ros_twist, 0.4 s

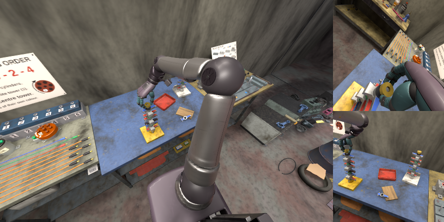R 505 71 1154, 1 0 -100, -23 97 0, 25, tips 16 26 124, 24 66 125, 6 66 126, -10 40 61, -21 40 55. Base. Head -19 48. Camera 17 127 1638, 63 -22 -75, -33 -94 0

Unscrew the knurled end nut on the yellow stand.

twist: {linear: {x: -0.001, y: 0.001, z: 0.000}, angular: {x: 0.00, y: 0.02, z: 0.21}}
gripper: {position: 0.010}
thumb: {thumb_x: -0.001, thumb_y: 0.004, thumb_z: -0.001}
index: {index_x: 0.000, index_y: 0.000, index_z: 0.000}
middle: {middle_x: 0.001, middle_y: -0.004, middle_z: -0.002}
ring: {ring_x: 0.000, ring_y: 0.002, ring_z: -0.007}
little: {little_x: -0.002, little_y: 0.003, little_z: -0.006}
cmd_vel: {linear: {x: 0.000, y: 0.000}, angular: {z: 0.000}}
head: {pan: 0.00, tilt: 0.00}
